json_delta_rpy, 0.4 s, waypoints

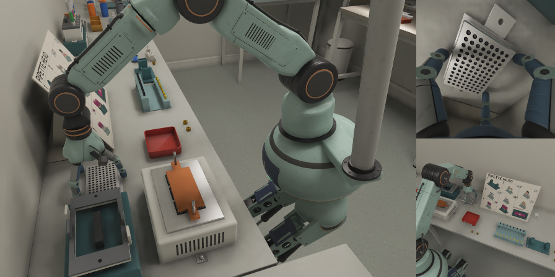R 556 80 21, 0 0 -100, 99 15 0, 118, tips 0 -78 146, 53 31 146, -53 31 146. Base. Camera 351 721 587, -13 -80 -59, -99 16 0

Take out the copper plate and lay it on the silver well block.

{"arm": {"position": {"x": 0.1, "y": 0.0, "z": 4.1}, "thumb": {"thumb_x": 0.0, "thumb_y": 4.0, "thumb_z": 0.0}, "index": {"index_x": 2.9, "index_y": 1.0, "index_z": 0.6}, "middle": {"middle_x": -3.3, "middle_y": 1.5, "middle_z": 0.8}}}
